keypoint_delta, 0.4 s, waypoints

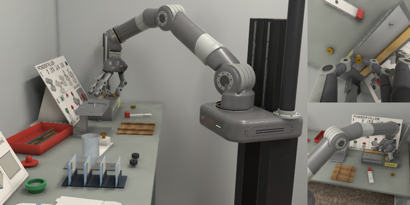R -195 394 1962, -5 100 -3, -82 -6 -58, 18, tips 0 -22 175, 30 110 169, 0 19 177, -30 110 168. Base. Camera 493, 0 22 98, 100 -2 0

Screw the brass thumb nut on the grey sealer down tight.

R500500494491499485507501536t500509497i500498501m500485495r500490506 B500500500
